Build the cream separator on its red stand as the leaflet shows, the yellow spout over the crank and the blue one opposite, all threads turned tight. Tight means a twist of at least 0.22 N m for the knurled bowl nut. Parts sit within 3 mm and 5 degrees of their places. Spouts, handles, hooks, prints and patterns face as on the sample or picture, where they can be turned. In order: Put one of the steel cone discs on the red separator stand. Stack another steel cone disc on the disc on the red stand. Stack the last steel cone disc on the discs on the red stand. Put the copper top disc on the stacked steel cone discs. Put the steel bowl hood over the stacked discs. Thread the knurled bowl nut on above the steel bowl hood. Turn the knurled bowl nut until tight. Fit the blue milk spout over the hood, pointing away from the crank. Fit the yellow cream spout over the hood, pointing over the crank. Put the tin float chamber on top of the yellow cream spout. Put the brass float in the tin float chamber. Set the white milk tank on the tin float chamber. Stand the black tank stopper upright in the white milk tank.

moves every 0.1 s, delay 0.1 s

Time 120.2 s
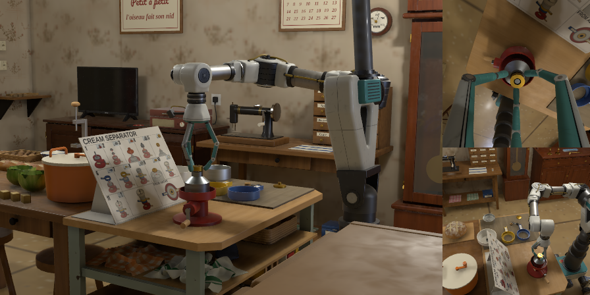C509 R482589736500600500544500590043t500472699i525514699m476514699e542515803

R502499498500428501500
R502499499500428501500
R502499499500427500500
R503499500501427500500
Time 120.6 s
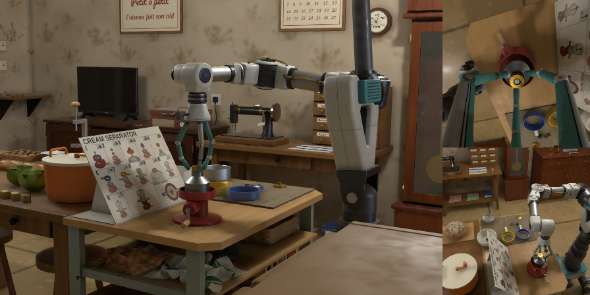C509 R483589736500600500464500593043t500472699i525514699m476514699e541517803

R502499500501427500500
R502499500500428500500
R501500500500428500500
R501500501500429500500
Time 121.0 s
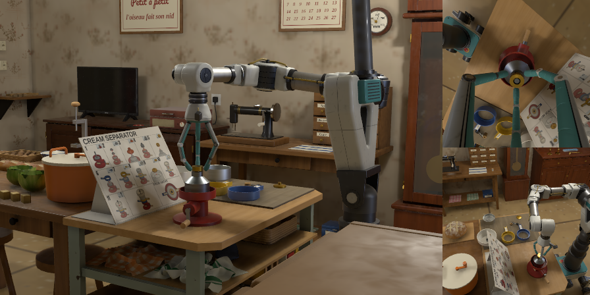C509 R483589736500600500407500536043t500472699i525514699m476514699e541519804

R501499500500439500500
R501499500500452500500
R500499499500470500500
hold
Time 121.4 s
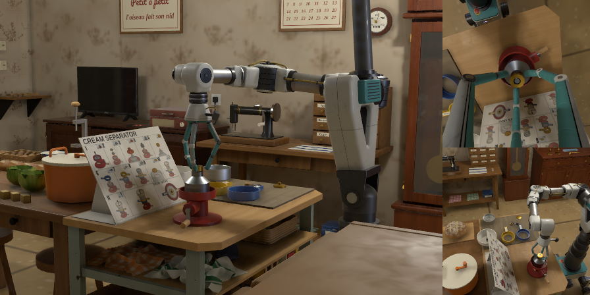C509 R484589737500600500405500470043t500472699i525514699m476514699e542520804

hold
hold
hold
R501499499501502500500t500502500i498499500m501499500
R501499499501503500500t500504500i496498500m503498500
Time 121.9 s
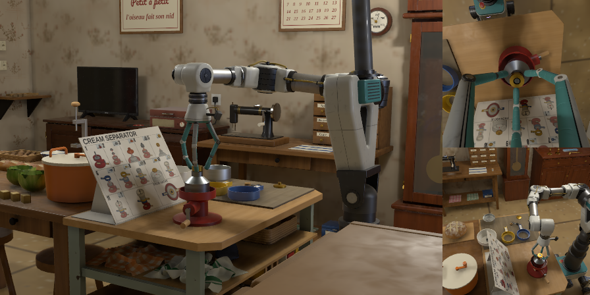C509 R483589737500600500407500463043t500472699i525514699m476514699e542520804

Rt500504500
Rt500504500i496498500m503498500
Rt500504500i496498500m503498500
Rt500504500i496498500m503498500
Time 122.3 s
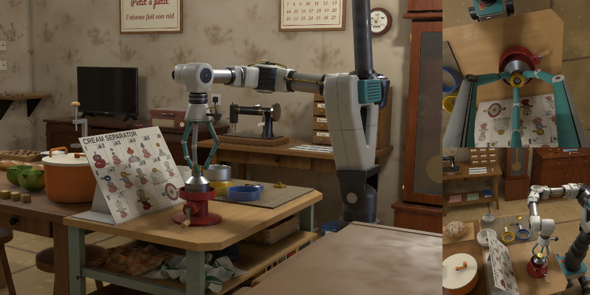C509 R484589737500600500406500465034t500478699i521511699m479512699e542520804

Rt500504500i500501500m504498500
Rt500504500i501501500m499501500
R500499499500502500500t500499500i499500500m501500500
R500499498500506500500t500506498i489494497m510494497
R500499498500515500500t500513495i480489493m518489494e500497500
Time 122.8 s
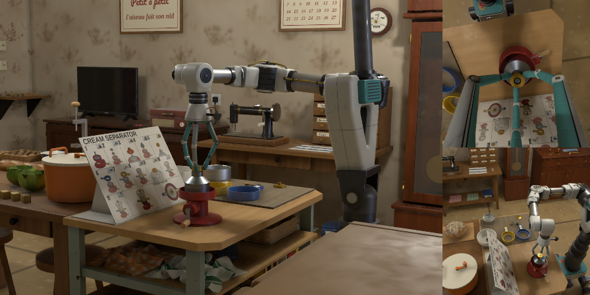C509 R484589737500600500406500465032t500481700i521512700m479512699e542520804

R500499498500527500500m517490494
R501499497500543500500i482491494
R500499497500557500500
R500499496500567500500
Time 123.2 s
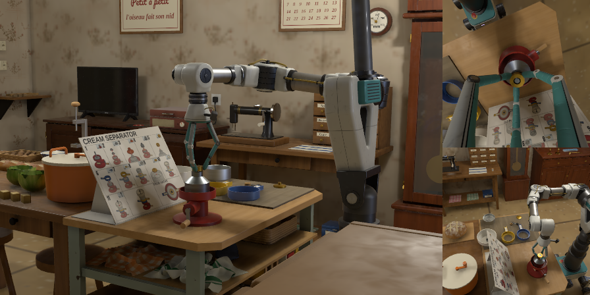C509 R484589737500600500400500491028t500482698i519510699m482511699e542519804

R499499497500571500500
R499499497500572500500
R499499497500572500500
R498499497500572500500
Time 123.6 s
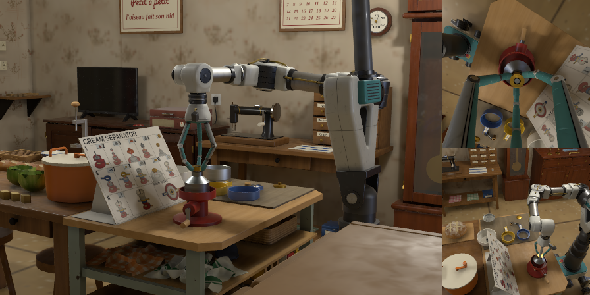C509 R483589736500600500423500564028t500482698i519510699m481511699e541518803

R498499498500572500500
R498499498500572500500t500513496i482490493m518489493e500493498
R498499499500573500500t500514495i479489492m521487492
R498499499501573500500t500516495i477487491m523486491
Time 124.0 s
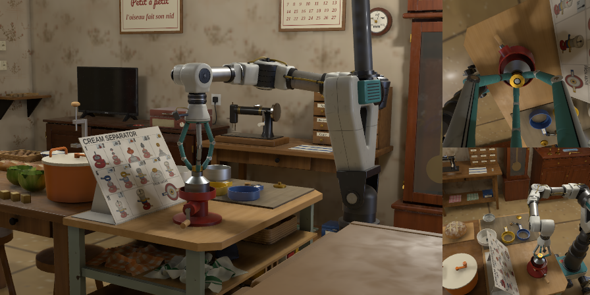C509 R483589736500600500494500600028t500483698i518511699m481511699e541517803

R498499499500573500500t500517494i476487490m524486490
R498499500500572500500
R499499500500572500500m524485490
R499499501501572500500
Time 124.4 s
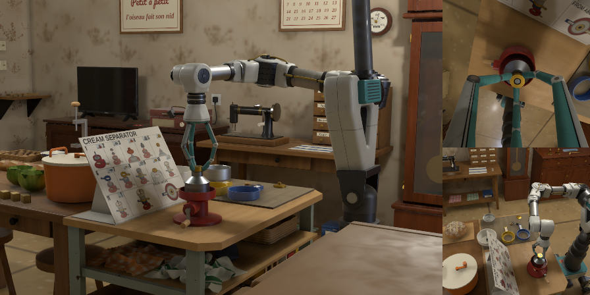C509 R482589736500600500570500571027t500483698i518511699m481511699e542514802

R500499501501572500500
R500499501501572500500
R500499501500572500500e503489501
R501499501500572500500t500510497i483490494m517489494
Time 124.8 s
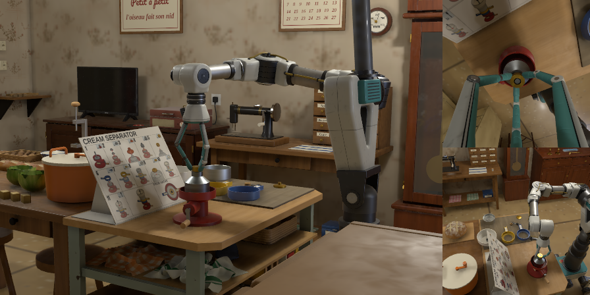C509 R482589737500600500600500497027t500483698i518511699m481511699e542512802

R501499500500573500500t500511497i482489493m518488493
R501498500501573500500t500513496i479488492m520487492
R502499500501573500500t500515495i476487491m523486491
R502499499500572500500t500516495i475487490m524485490
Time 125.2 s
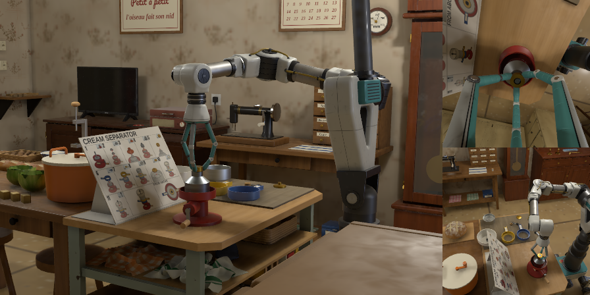C509 R482589737500600500565500424027t500483698i519510699m482511699e543508802

R502499499500570500500
R502499499500561500500m523485490
R501499499500548500500t500511497i482492494m516489494
R501498499500530500500
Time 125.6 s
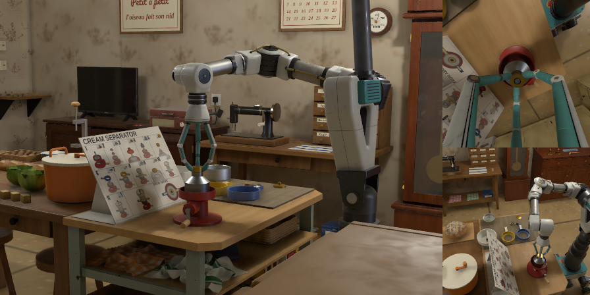C509 R483589737500600500491500400027t500483698i519510699m482511699e543505802

hold
Rm516489494
hold
hold
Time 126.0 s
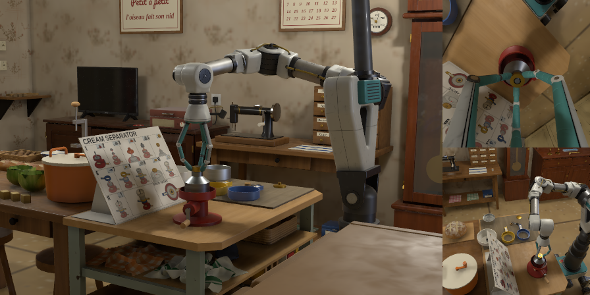C509 R483589737500600500466500406028t500482698i519510699m482511699e544504802

R500499499501498500500t500508498i486494496m512492496
R500499499501495500500t500503499i495498499m504497499
R500499499500485500500t500499500i501500500m499500500
R500499499500474500500t500499500i501500500m499501500
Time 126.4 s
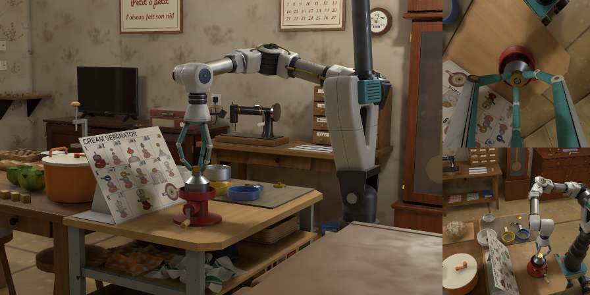C509 R483589737500600500469500405029t500482699i520511700m481511699e544504802

R499499499500457500500t500498500i501500500m499501500
R499499499500443500500t500498500i502500500m498502500
R499499498500435500500t500494500i504502499m496503500
R499499498500431500500t500494500
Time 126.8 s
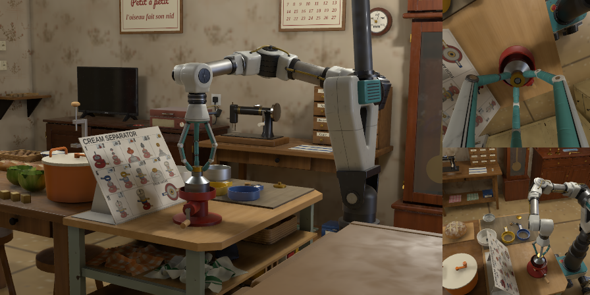C509 R483589737500600500518500402034t500479699i522512700m479512699e543506802

R499499498500430500500t500495501i501501500m498501500
R499499497500430501500
R499500497500430501500
R500499497500430501500t500499500
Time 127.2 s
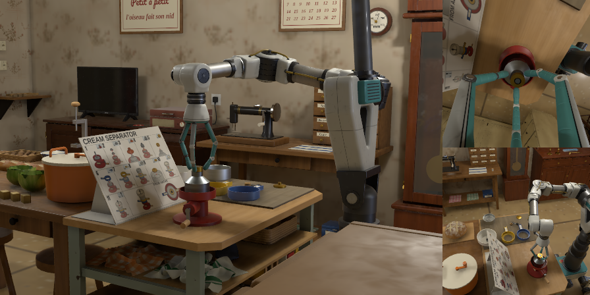C509 R482589737500600499583500444042t500473700i524514699m476514699e542510803

R500499497501430500500
R500499497501430500500
R500499497501429500500
R501499497500429500500
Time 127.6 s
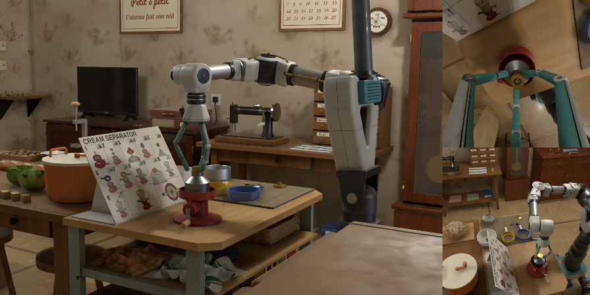C509 R482589737500600500598500521043t500472700i524514699m476514699e542513803

R502499497500429500500e499505500
R502500497500430500500
R502499497500430500500
R502499497500430500500
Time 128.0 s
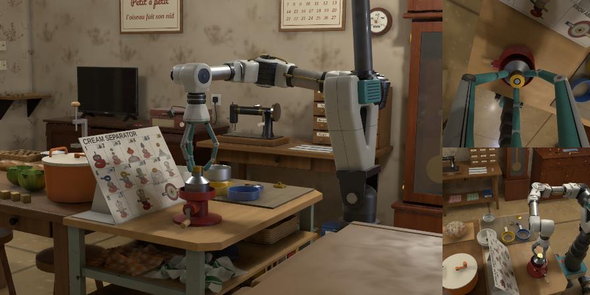C509 R482589736500600500552500586043t500472700i524514699m476514699e541514803

R502499498500430500500
R502499499500430500500
R502499499500430500500
R502500500500430500500
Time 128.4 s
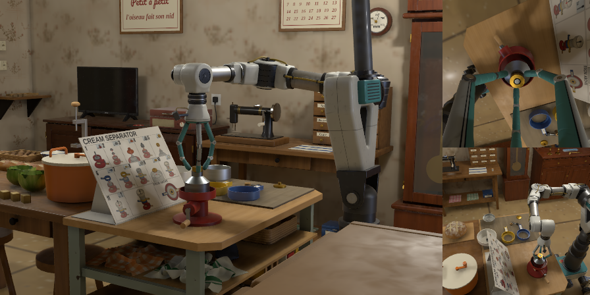C509 R483589736500600500474500597043t500472700i524514699m476514699e541517803

R502500500500430500500
R502499500500429500500
R501499500500429500500
R501499500500431500500
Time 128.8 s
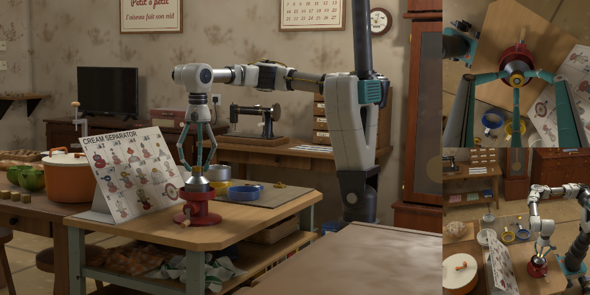C509 R483589736500600500412500548043t500472700i524514699m476514699e541519804

R501499500500441500500
R501499500500453500500
R501499499500471500500
R500499499500485500500
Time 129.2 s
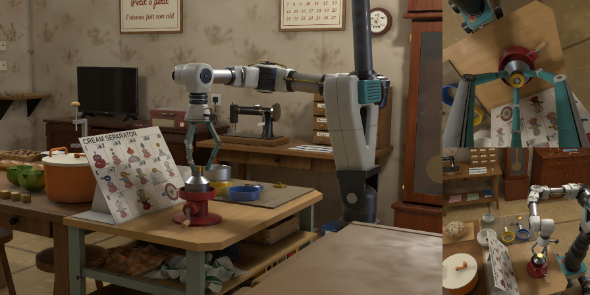C509 R484589737500600500401500485043t500472700i524514699m476514699e542520804

R500499498
hold
hold
R501499499501502500500t500503500i498499500m502499500
R501499499501503500500t500505500i496498500m504498500
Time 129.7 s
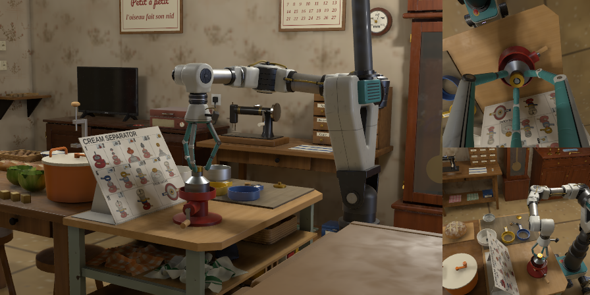C509 R484589737500600499403500477043t500472700i524514699m476514699e542520804

Rt500505500i496498500m504498500
Rt500505500i496498500m504498500
Rt500505500i496498500m504498500
Rt500505500i499500500m500499500
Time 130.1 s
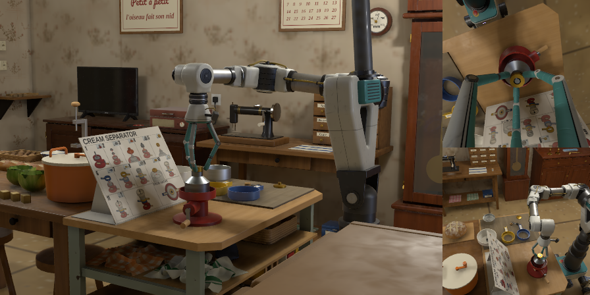C509 R484589737500600500402500479033t500478700i520512700m480512699e542520804

Rt500505500m499500500
Rt500504498i494497498m505497498
R500500499500502500500t500511496i483490494m517490494
R500500498500506500500t500519493i473484490m527485490
R500499498500515500500t500521492i471483488m529484488
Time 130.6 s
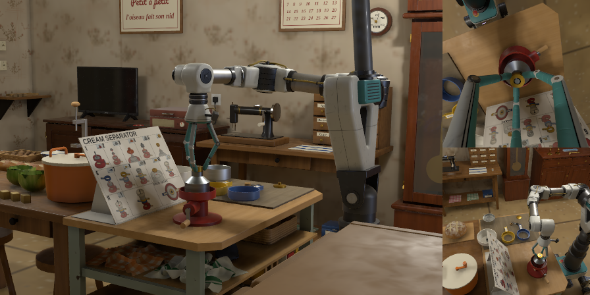C509 R484589737500600500402500480028t500482699i519511699m481511699e542520804

R500499498500527500500i471485488m528484489e500495499
R500499497500542500500
R500499497500555500500
R499499497500563500500
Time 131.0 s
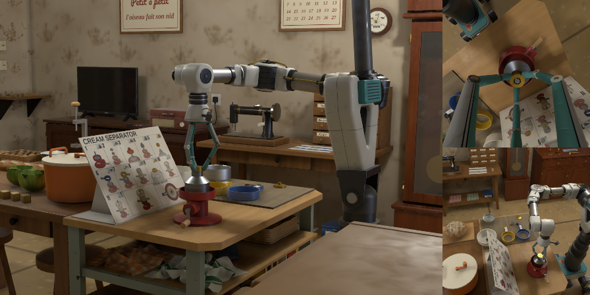C509 R484589736500600500401500514027t500483698i518510699m482511699e542519804

R499499497500566500500
R498499497500567500500
R498499497500567500500
R498499498500567500500
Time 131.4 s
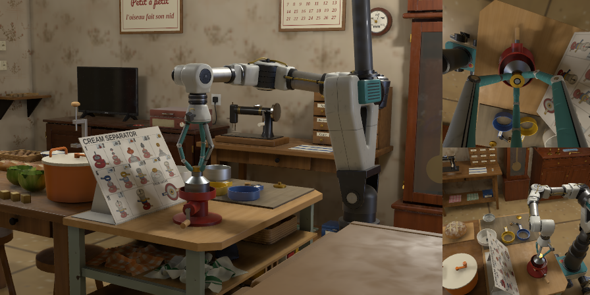C509 R483590736500600500437500578027t500483698i518510699m481511699e541518803

R498499498500567500500
R498499499500568500500
R498499499500568500500
R498499499500568500500
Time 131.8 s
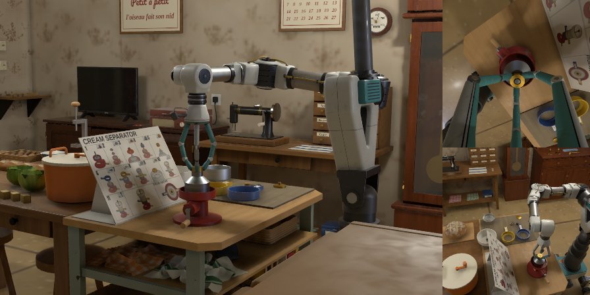C509 R483590736500600500509500600027t500483698i518511699m481511699e541517803

R498499500500567500500
R499499500500567500500
R499499500500568500500e501490499
R499499501501568500500
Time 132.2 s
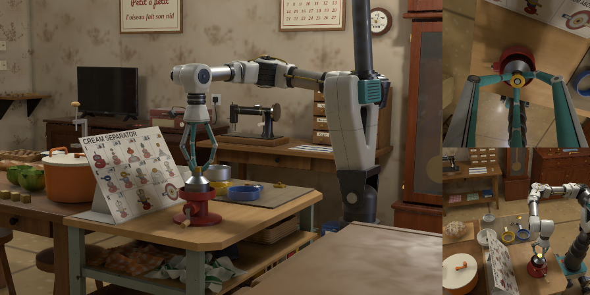C509 R482590736500600499576500565027t500484698i518511699m482512699e541515803

R500499501501567500500
R500499500500562500500
R500499500500557500500
R500499500500549500500
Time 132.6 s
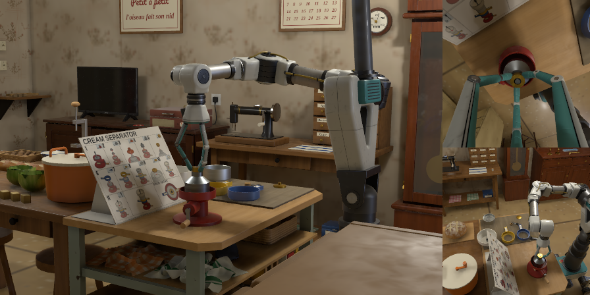C509 R482590737500600500600500496027t500484698i519510699m482512699e542512802

R501499500500543500500t500519493i470487488m527482488
R501499500500536500500
R501499500500531500500i468489488m525480488
R501499500501527500500
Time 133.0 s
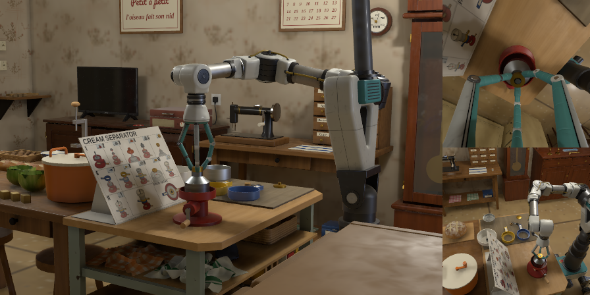C509 R482590737500600499587500450027t500484698i520509699m483513699e542510803

R501498500501524500500
R501498500501520500500t500519494i467490488m524478489
R501499500500515500500
R501499499500510500500i466493488m523476489
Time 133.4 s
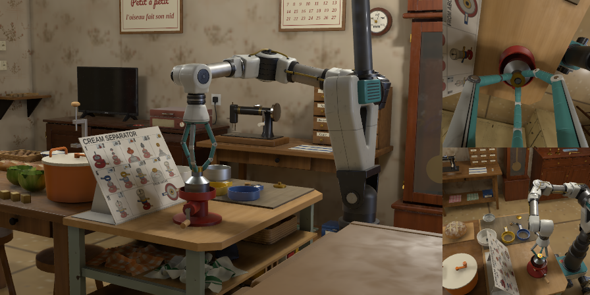C509 R482590737500600500571500429027t500484698i520508699m484515699e542509802

hold
Ri465494487m522475488
hold
Ri464495487m521474488
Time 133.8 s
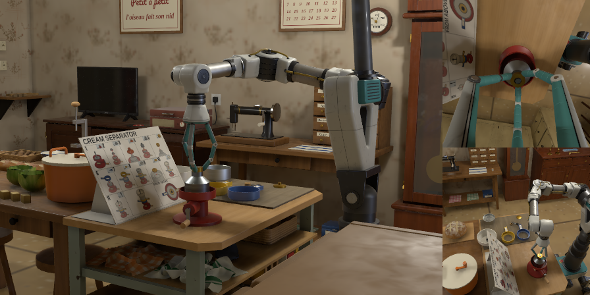C509 R482590737500600500567500425027t500483698i520508699m484514699e542509802

hold
R501499499500505500500i464496487m521473488
R501499500500511500500
R501499500500517500500i463497487m521473488
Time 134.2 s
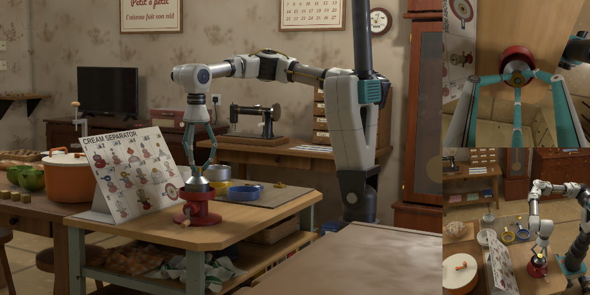C509 R482590737500600500565500424027t500483698i520508699m483513699e543509802

R502499499500519500500m524481489
R501498498500516501500m527483489
R501499497500510500500
hold
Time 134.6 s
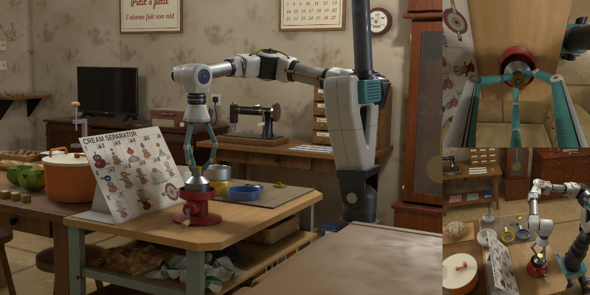C509 R482590738500600500551500414026t500486698i519508699m480510699e543508803

R501499497500503500500t501516494i463499487
hold
hold
Rt501515495i463500487
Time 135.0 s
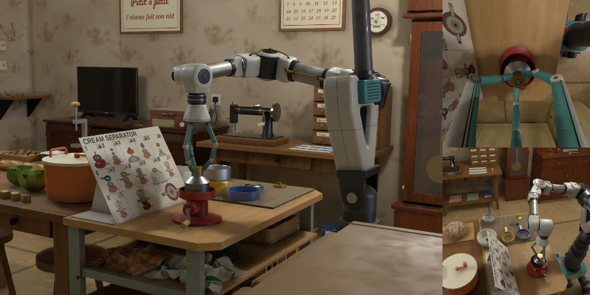C509 R482590738500600500548500412025t500486698i519508699m480511699e543508803

R501499496500500500500t500511496i474493491m520484492
R501499496500499500500t500504499i490500498m507495498
R501499496500495500500t500499500i500501500m499500500
R501499496500485500500i500502500m499501500
R501499496500475500500t500499500i501503500m498501500
R500499496501469500500t500499500i501502500m498502500
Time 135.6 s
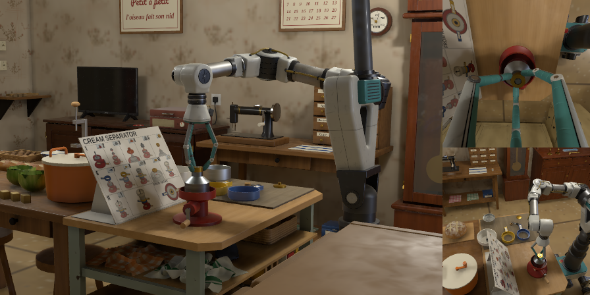C509 R482590738500600500553500415030t500483699i522507699m479511699e543508803

R500499496501468500500t500494500i504504500m495503500
R500499496500470500500t500491500i503504500m497502500
R500499498500474500500t500491500m499501500
R500499499500482500500t500496501i500502500m501500500
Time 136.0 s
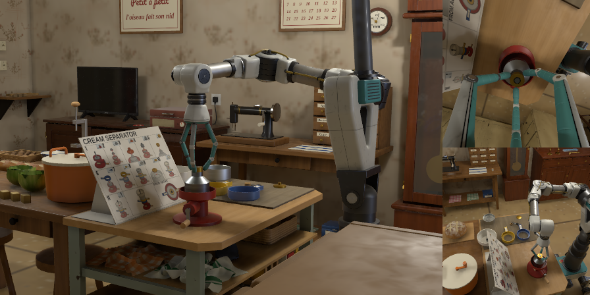C509 R482590736500600500579500439040t500476699i525512699m475514700e542510802

hold
hold
hold
hold
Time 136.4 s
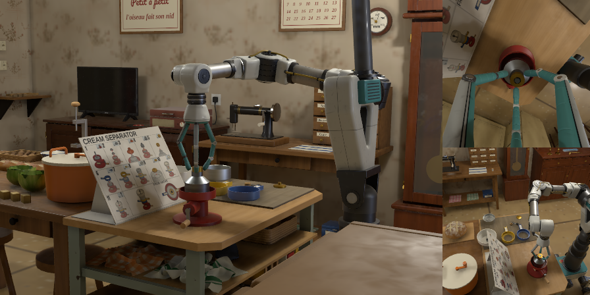C509 R482590737500600500588500452043t500472700i524513699m476514699e542510802

R501499499500502500500t500506500i495498500m504498500
R501499499500503500500
Rt500506500m504498500
Rt500506500i496498500m504498500
Rt500506500i499500500m504498500
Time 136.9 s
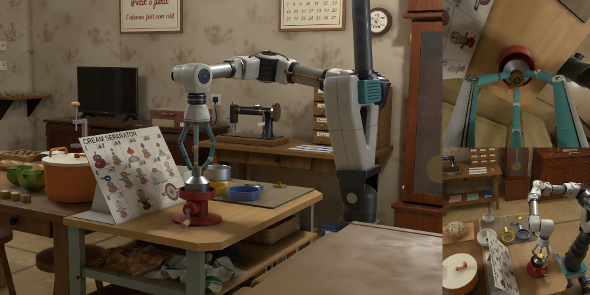C509 R483590737500600500587500450034t500478700i521512700m479512699e542510803

Rt500501500m504497500
Rt500506498i492495498m506496498
R500500498t500515494i481488493m517490493
R500500498500502500500t500519493i476486491m522487491
R500499498500505500500
R501499498500510500500
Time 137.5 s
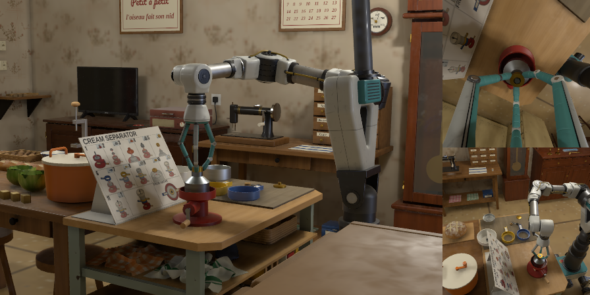C509 R482590737500600500586500449027t500482699i519511699m482510699e542510803

R501499498500515500500
R501499499501518500500
R501499499501517500500t500520493i472487489m522484490
R501499499500512500500t500522492i468487487m524481488
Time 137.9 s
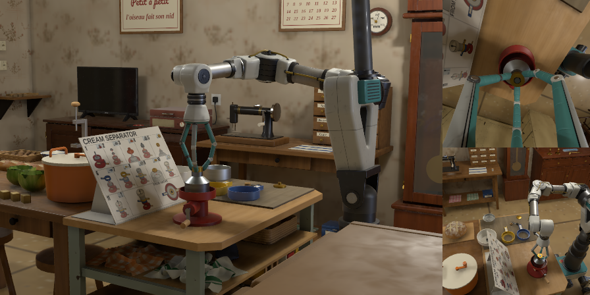C509 R482590737500600500578500438027t500482699i520509699m484512699e542510802

Rt500524491i464486485m526478487
Ri463488486m524478488
Ri464489486m524477488
hold
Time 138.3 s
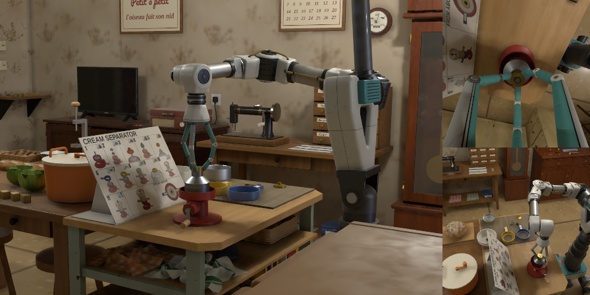C509 R482590737500600499571500430027t500482699i521508699m486513699e542510802

Ri463490485m523476487
R501499499501504500500
R501499499501509500500
R501499499500511500500i462491485m523474487
R501499499500509500500
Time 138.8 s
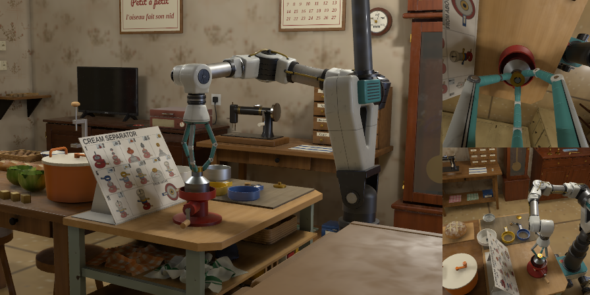C509 R482590737500600500568500427027t500482699i521508699m486513698e542509802

Rt501524491i461493485m521473487
hold
Rt501524491i461495485m521471487
hold
